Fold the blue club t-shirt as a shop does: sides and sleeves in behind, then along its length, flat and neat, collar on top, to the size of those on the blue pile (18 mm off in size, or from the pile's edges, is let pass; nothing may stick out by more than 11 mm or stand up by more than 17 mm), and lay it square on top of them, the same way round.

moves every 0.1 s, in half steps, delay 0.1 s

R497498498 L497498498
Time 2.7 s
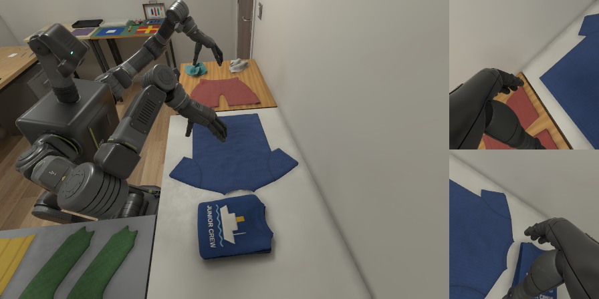C546 R481616381500600500600500496096t515488623i521606624m504606625r487607622l472604602e431591311 L478603489500600500400500504096t515512623i521394624m504394625r487393622l472396602e407601533

R494498485
R487496468
R481494449
R476494435
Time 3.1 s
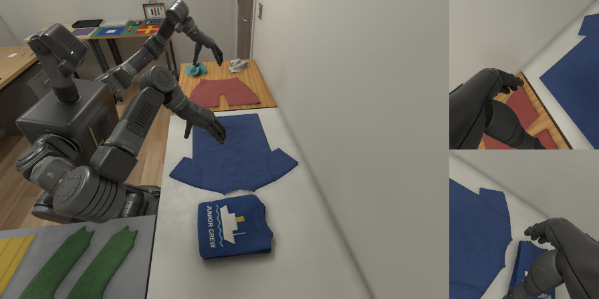C546 R480615378500600500600500496096t515488623i521606624m504606625r487607622l472604602e430591308 L478603489500600500400500504096t515512623i521394624m504394625r487393622l472396602e407601533

R472494427
R468494419 L498496499
R467494413
R466492408
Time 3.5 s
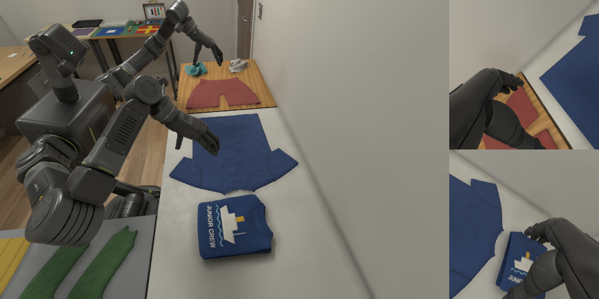C546 R475615364500600500600500496096t515488623i521606624m504606625r487607622l472604602e422594298 L478603489500600500400500504096t515512623i521394624m504394625r487393622l472396602e407601533

R465492407
R463492405
R464492404
R466494405
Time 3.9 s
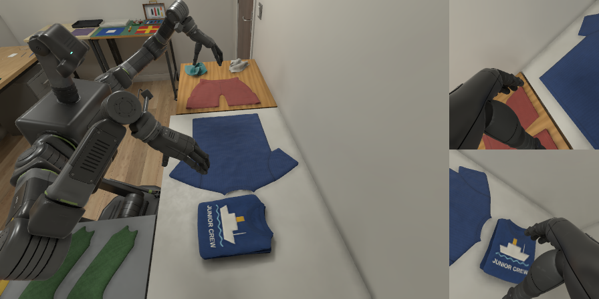C546 R468613345500600500600500496096t515488623i521606624m504606625r487607622l472604602e410598285 L478603489500600500400500504096t515512623i521394624m504394625r487393622l472396602e407601533

R466494408
R465494412
R468492419
R470492426
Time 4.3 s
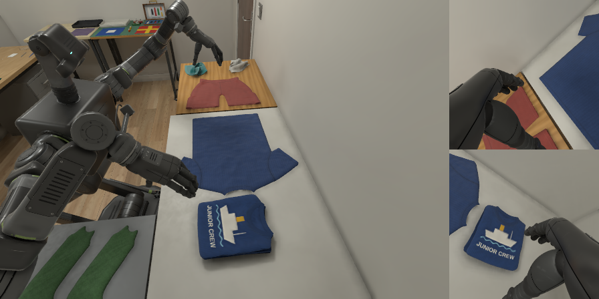C546 R462613328500600500600500496096t515488623i521606624m504606625r487607622l472604602e395603276 L478603489500600500400500504096t515512623i521394624m504394625r487393622l472396602e407601533

R474494434
R477496443
R484496461
R491496481
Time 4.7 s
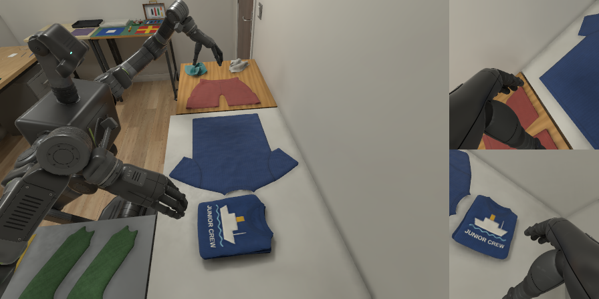C546 R457612314500600500600500496096t515488623i521606624m504606625r487607622l472604602e383607272 L478603489500600500400500504096t515512623i521394624m504394625r487393622l472396602e407601533

hold
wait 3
R497496500
hold
R497496500
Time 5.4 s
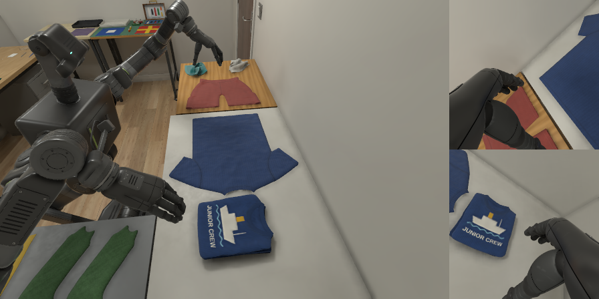C546 R457612314500600500600500496096t515488623i521606624m504606625r487607622l472604602e383607272 L478603489500600500400500504096t515512623i521394624m504394625r487393622l472396602e407601533

hold
hold
R496500512t500502501i500498501m500497500r500497500l500498501 L494504498t500498501i500502501m500503500r500503500l500502501
R493504522t500506502i500497501m500498500r500495500l500496502 L491512496t500494502i500503501m500502500r500505500l500504502
R491506536500498500500t500501500i500498500m500498500r500498500l500499500e505494504 L486520492500498500500t500499500i500502500m500502500r500502500l500501500
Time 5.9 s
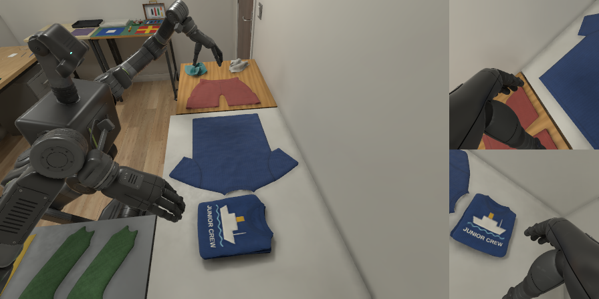C546 R456612315500600500600500496096t515489623i521604625m504605625r488605622l472603603e383607272 L477604488500600500400500504096t515511623i521396625m504395625r488395622l472397603e407601533

R489508542t500505501i500494501m500495500r500495500l500499501e508490503 L486524492t500495501i500506501m500505500r500505500l500501501
R488510550500498500500 L482530491500498500500t500496500
R488512556500498500500t500505500i500494500m500495500r500495500l500497502 L480534490500498500500t500495500i500506500m500505500r500505500l500503502
R486516562500496500500m500495500r500496500l500498501 L478538489500496500500t500497500m500505500r500504500l500502501
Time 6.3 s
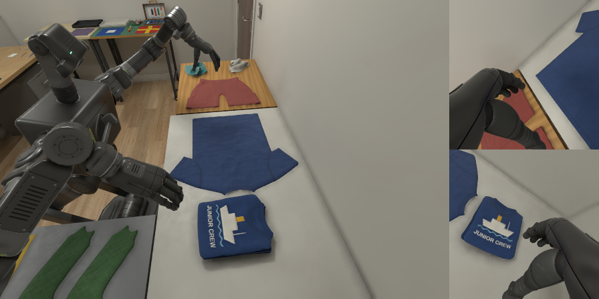C546 R455614324500600500600500497090t515494625i521598626m504600625r488599622l472601604e385605273 L475609487500600500400500503090t515506624i521402626m504400625r488401622l472399604e405603535

R486518566i500496500m500495500r500495500l500497502 L480540487i500504499m500505500r500505500l500503502
R485520571500496500500t500500499m500495500l500496502 L478544486500498500500i500503500m500505500r500504500l500504502
R485522574t500502499i500495500m500495500r500495500l500496502 L475548487500498500500t500498499i500504500m500505500r500505500l500504502
R484526578500496500500t500505500m500496500 L475550487500496500500t500496500m500504500
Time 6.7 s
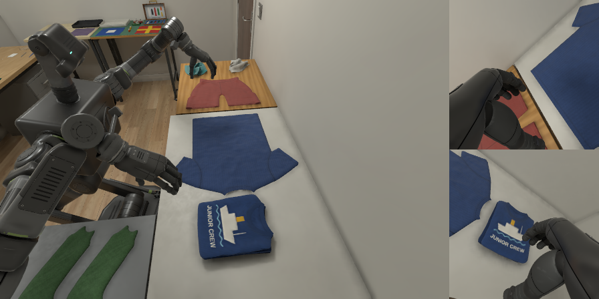C546 R452618337500600500600500499081t515497624i521593626m504593625r488594622l472596606e391604275 L471618484500600500400500501081t515503625i521407625m504407625r488406622l472404606e401606537

R483530580t500505500i500496500m500495500r500495500l501496502e548482526 L475552487500496500500t500495500i500505500m500505500r500505500l501504502
R483534580502496501500t500505500i500497500m500496500l501496502 L476552485500496500500t500496500l501504502
R483536580503496500500t500505500i500495500m500495500r500495500l500496501 L476556485500496500500t500496500i500505500m500505500r500505500l500504501
R483540580501496498500t500505500m500496500l500496501 L478558486500496500500t500496500m500504500l500504501
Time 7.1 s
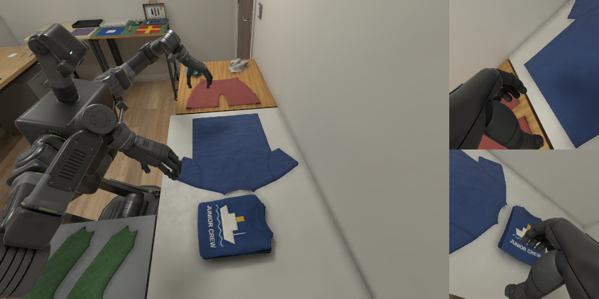C546 R449624352500600500600500501069t515503624i521588625m504588625r488588622l473591609e401601279 L466628482500600500400500498069t515497625i521413625m504412625r488412622l473409609e397609539

R483544577500496500500t500505500i500495500m500495500r500495500l500496500 L480558487t500496500i500505500m500505500r500505500l500504500
R484548575500496500500t500505500l499499499 L480558487500496500500t500496500l499501499
R484552573500496500500t500505500i500495500m500495500r500495500l499501499 L480558487t500496500i500505500m500505500r500505500l499499499
R486556566500496500500t500505500l499503498 L481558489500496500500t500496500l499497498
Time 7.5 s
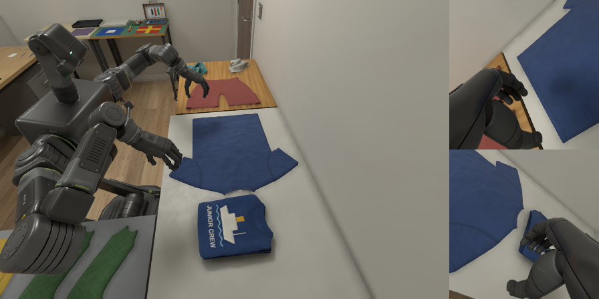C546 R447633368500600500600500504058t515509624i521582625m504582625r488582622l473582611e414600288 L462640479500600500400500496059t515492625i521418625m504418625r488417622l473418611e394612540

R486560562502496501500t500505500i500495500m500495500r500495500l499501498e555510550 L484556491t500496500i500505500m500505500r500505500l499499498
R488564553502496501500t500504500l499497498 L486556492498496499500t500496500l499503498
R488564546501496498500t500504500i500495500m500495500r500495500l499507498 L489554492t500495500i500505500m500505500r500505500l499493498
R490564537501496498500t500504500 L489550492500496500500t500495500
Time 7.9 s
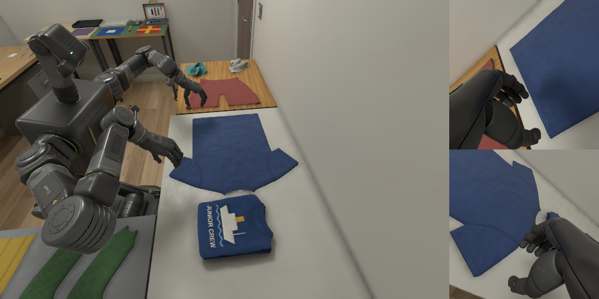C546 R445645380499600500600501506047t515515624i521577625m504577625r488577622l473581610e425602298 L460652478500600500400500493049t515487625i521423625m504423625r488423622l473419610e391615541

R492564531t500504500i500495500m500495500r500495500 L490548493t500495500i500505500m500505500r500505500
R495562521500498500500t500504500 L492544494500498500500t500495500
R494558515500498500500t500504500i500496500m500496500r500496500 L495542496500498500500t499495500i500504500m500504500r500504500
R496554509t500504500 L495536496500498500500t499495500e500500500
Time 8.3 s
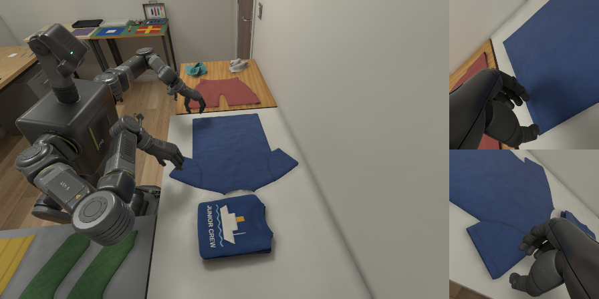C546 R443658386500600500600500508036t515520624i521571625m504571625r488572622l472590609e431608305 L458662477500600500400500492037t516481625i521429625m504429625r488428622l472410609e391617541

R496546505500498500500t500501500i500499500m500499500 L495532496500498500500t500496500
R497540500t500505499i500496499m500498499l501499500 L497524498t500495499i500502500m500501500l500501500
R497530500501498498500t500501500i501500500m499500500l501497500 L497520498500498500500t501491498i500505499m500503499
R497518500t500502500i500499500m500499500l500492500 L498510499t500499500i501500500m500501500l500505500
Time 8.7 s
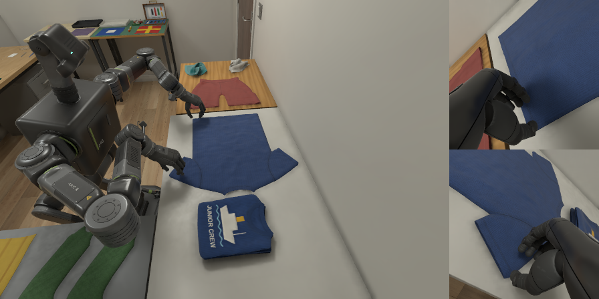C546 R443667387500600500600500509029t515524624i521568625m504569625r488570622l473589609e433615307 L458668476500600500400500491029t515475624i521432625m504431625r488430622l472411609e391618541

Rt500505499i500498500m500499500l500488500 Li500498500m500499500l500517500
Rt499500500i500501500m500501500l500487500
Rt500499500m500501500
Lt500501500
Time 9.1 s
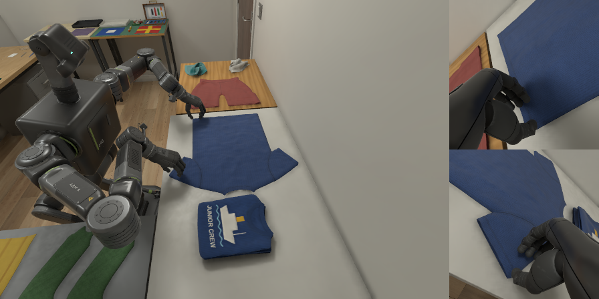C546 R443669387500600500600500510027t515526624i521568625m504569625r488570622l473574609e433617307 L458669476500600500401500490029t515475624i521431625m504431625r488430622l472427609e391618541

hold
hold
R499498494 L497496498
L497494498
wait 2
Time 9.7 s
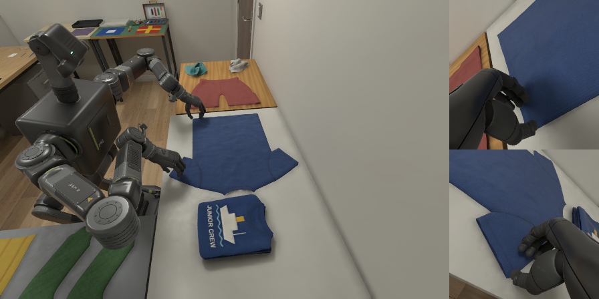C546 R443669387500600500600500510030t515525624i521569625m504569625r488570622l473572609e433617306 L458669476500600500401500490030t515476624i521431625m504431625r488430622l472428609e391618541

hold
R498502499 L500502497501500498500
R500506500 L500506497
R500512500 L500512497
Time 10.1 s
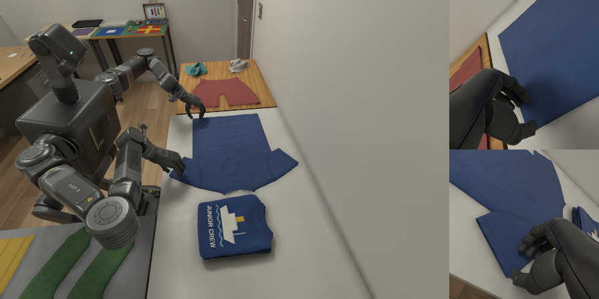C546 R443669387500600500600500510030t515525624i521569625m504569625r488570622l473572609e433617306 L458669476500600500401500490030t515476624i521431625m504431625r488430622l472428609e391618541

R500514500500500497500 L498514499500500497500
R500514500 L500514500
R500514500 L500514500
R501512498501500498500 L501512498501500498500
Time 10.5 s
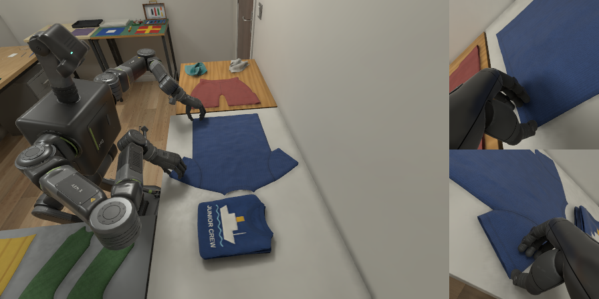C546 R444672387501600500599499510030t515525624i521569625m504569625r488570622l473572609e433619307 L458672476501600500401501490030t515476624i521431625m504431625r488430622l472428609e391619541

R501510498 L500510497
R501506498501500498500 L500504497501500498500
R498502499
hold
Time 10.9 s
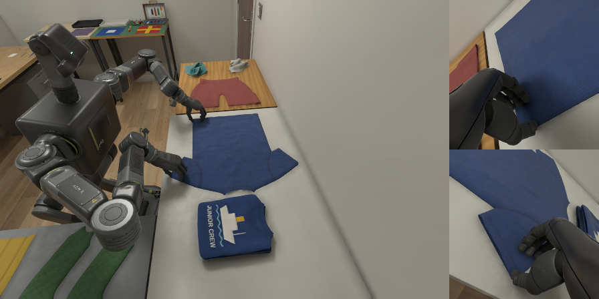C546 R444674387502600500599498510030t515525624i521569625m504569625r488570622l473572609e433620306 L459674476502600500401502490030t515476624i521431625m504431625r488430622l472428609e391620541

hold
R498500499 L498500499
R498502499 L498502499
R498504499 L498502499
L498502499
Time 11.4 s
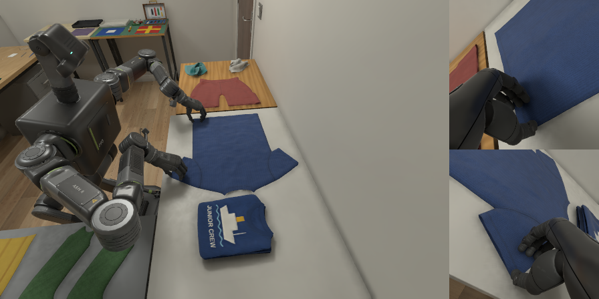C546 R444675387502600500599498510029t515525624i521569625m504569625r488570622l473572609e433620307 L459675476502600500401502490029t515476624i521431625m504431625r488430622l472428609e391620541

R498504499 L498502499
Rt500499501
Rr500499500l500498500
Rt500504500i500497500m500499500r500495500l500494500 Li500500501
Rt501505499m500498500r500494500l500494500
R500504497t501509498i500495499m500497500l500495500 Lr500504500l500504500
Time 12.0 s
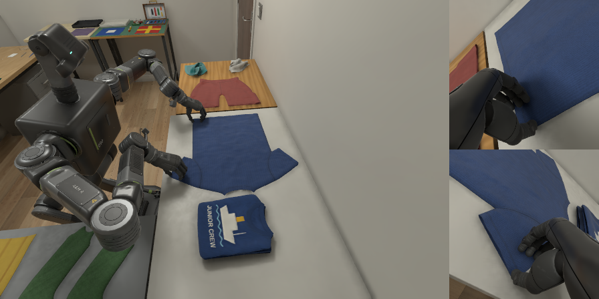C546 R444675387502600500599498510029t515525624i521569625m504569625r488568622l473570609e433621307 L459675476502600500401502490029t515475624i521431625m504431625r488430622l472428609e391620541

R502504497t501511497i500494498m500496499r500497500 L501502498t501492499i500503499m500502500r500506500l500506500
R504502498t501514496i499492498m500495499l500498500 L503502500t501483496i500508498m500505499
Rt501511497i499492498r500498500 L506502499t502475492i500513496m500507498
R503500500t501514495i499490498m500495499r500498500l500498500 Lt503475490i500514496m500508498r500502500l501503500
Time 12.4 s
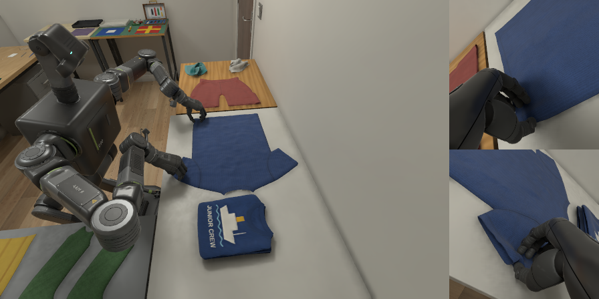C546 R445675387502600500599498510011t516537621i521562624m504564624r488563622l473565609e433621306 L459675476502600500401502490019t516468623i521434625m504433625r488436622l472433609e392620541

R503498500m500496499r500497500l500497500 L503498500t502485494m500506499r500503500l501503500
R503498500t501511496i500492498m500495499r500497500l500497500 L503498500t501488495i499510497m500505499r500504500l500504500
R504498498r500497500l500497500 L503498500m500504499r500504500l500504500
R504500498t502514494i500489496m500496499r500497500l500497500 L504498498t502487494i499513496m500504499r500503500
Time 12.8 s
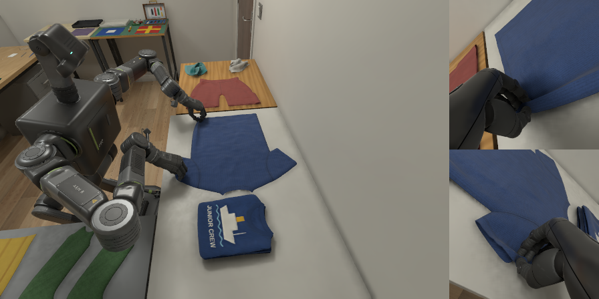C546 R446675387502600500599498510000t516544620i520558624m504559623r488560622l472562609e433621306 L460675477502600500401502490000t516453619i521440624m504441623r488439622l473437609e392620541

R504500498t502513495m500497500r500497500l500497500 L504498498r500503500l500503500
R503500500t502517492i500486495m500496499 L506498499t502485493i500514495m500504499
R504500498r500498500l500498500 L504500501t502484492i500514495m500505499l500502500
R504500498i499485495m500496499 Li500515495r500501500
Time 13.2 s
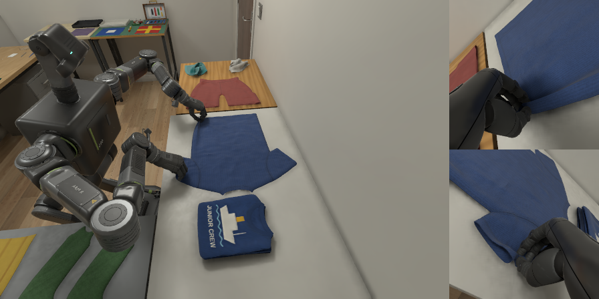C546 R446675387502600500599498510000t517545620i521559624m504556623r488556622l472558609e433620306 L461675477502600500401502490000t516453619i521441624m504443623r488443622l472441609e393620541

Rt501515493i498486495r500498500l500498500 Lt502485493r500502500l500502500
R500500500t501514494i498486496 Lt501486494i499514495
Rt501517492i499485495m501497499 Lt502484493i498515495m500504499r500502500l500502500
Rt502520491i500483494m501496499r500499500l500499500 Lt502482491i498516494m500505498
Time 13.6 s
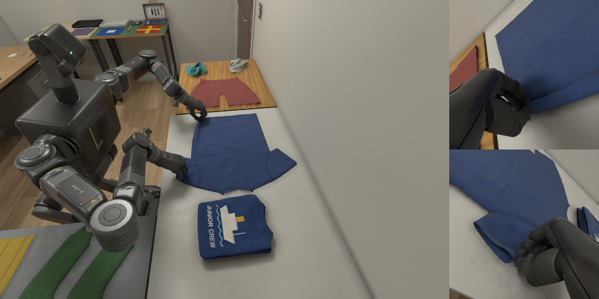C546 R447675388502600500599498510000t516544621i520558625m504554623r488554622l472556609e433620306 L462675477502600500401502490000t517453620i522441625m504445623r488445622l472443609e393620541

Rt502522489i500483493m500495498r500498500l500498500 Lt502481491i499517494r500501500
Rt502522489i499482493m500495498 L500500500m501505498r500501500l500501500
Rt502522489m500495498r500498500 Lt502480490i499518493r500501500
Rm501495498 Lm501506498r500502500l500502500
Rt502523489i498481493l500499500
Rt502523488
Ri497481492m500494497r500499500
Rt502524488i496481492m500493497l501499500
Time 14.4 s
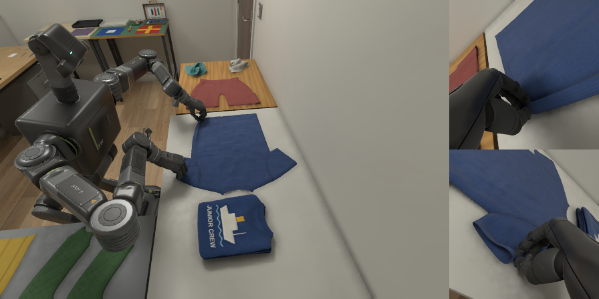C546 R447674388502600501599497510000t516545622i522557626m504553624r488550622l472553609e433620306 L462675477502600500401502490000t517453621i522441625m505446624r488448622l472446609e393620541

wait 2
Rr500499500l500499500
Ri498480491
R500498497t503524487 Lt502479489
R500490497 L498498499
R501478498500500503500i495482492 L500494500500500503500
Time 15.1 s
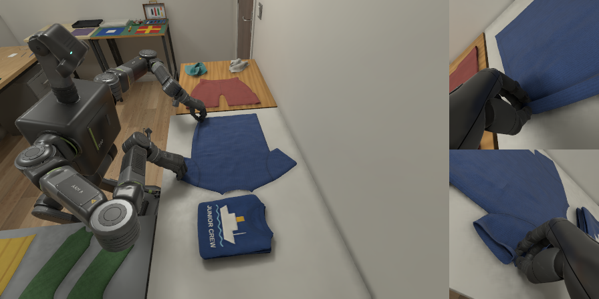C546 R447674387502600500599498510000t517546622i525555626m504553624r488549622l473551609e433620306 L462675477502600500401502490000t517453621i522441625m505446624r488448622l472446609e393620541

R503468500499500504500 L500490500499500504500i498519492
R506460499498500506500 L501484498498500506500
R507454500498500506500m500492497 L501482498498500506500
R514450501500500507500 L503482500500500507500
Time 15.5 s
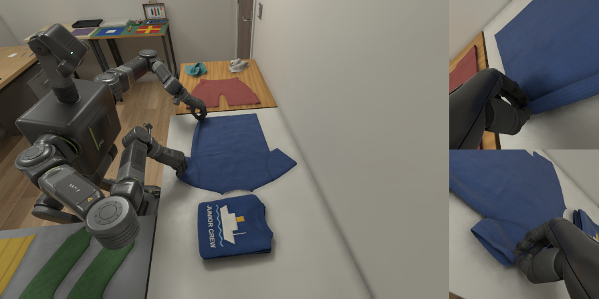C546 R448668387499600500599501510000t517546622i526554625m504553624r488549622l473551609e433617306 L462673477499600499401499490000t516453621i520441625m505446624r488448622l472446609e393620541

R522446501500500507500l500499500 L503482500500500507500
R527444500500500507500t503523488r500499500 L506480499500500507500
R532444501500500507500 L508478499500500507500
R538446503500500510500i493483493 L508480499501500508500
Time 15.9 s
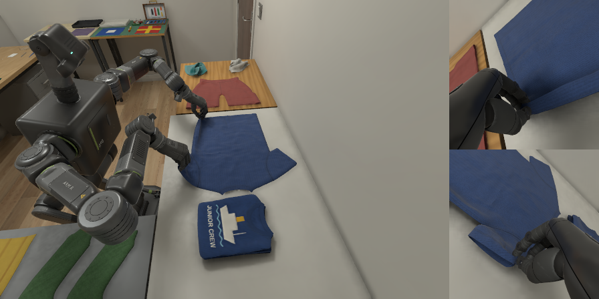C546 R452658388494600499599506510000t516547621i526554625m503553625r488549622l472550609e432610306 L463670477494600499401494490000t516453621i520441625m505446624r488448622l472446609e395619540

R545450503500500510500m502492496 L510482500500500510500
R549456504498500509500e505472514 L510484500500500510500
R554460505500500507500i500479491 L513484500498500509500
R556466504500500507500 L513486500498500509500
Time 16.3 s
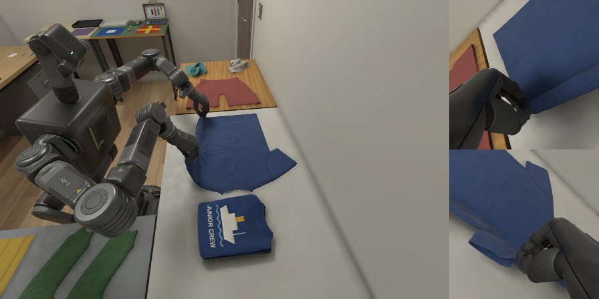C546 R461649389487599498599513510000t514548621i518558627m504554625r488548622l472550609e433605308 L465667477487599499401487490000t516453621i520441625m505446624r488448622l472446609e398618539

R561470505500500507500 L513486500498500509500
R562478504500500507500 L513490500500500507500
R564486505500500507500 L514492501500500507500
R564492505500500507500 L514494501498500509500
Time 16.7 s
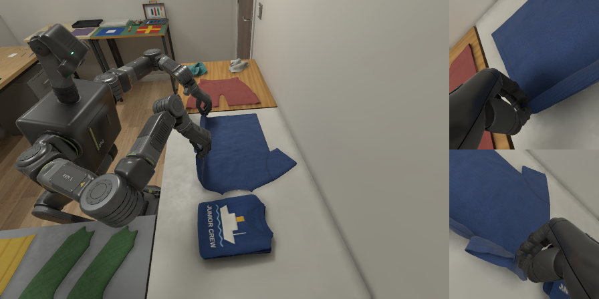C546 R473644390482598498598518510000t516548621i520558627m504554625r488548622l472550609e435602312 L468665477482598498402482490000t516453621i520441625m505446624r488448622l472446609e402618538

R564498505498500509500 L514496501498500509500
R564504505498500509500 L513498500500500510500
R564510505498500509500 L513498500501500508500
R559516504500500507500 L513500500500500507500m500506497
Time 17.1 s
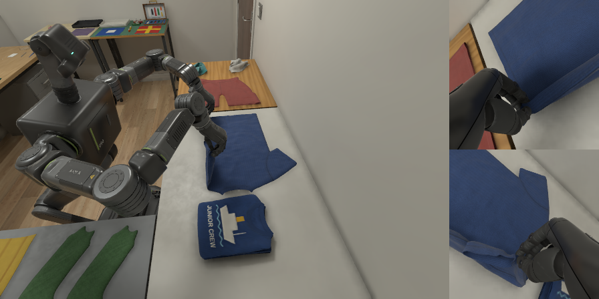C546 R488644392474597497596526510000t516548621i520558627m504554625r488548622l472550609e439603321 L471665478475597497404474490000t516453621i520441625m505446624r488448622l472446609e406617535

R555522503500502507500 L513502500500500507500
R548526503500500507500 L510504500500500507500e517494490
R543530502500500507500 L508504499500500507500
R539530501499500504500 L508504499500500507500
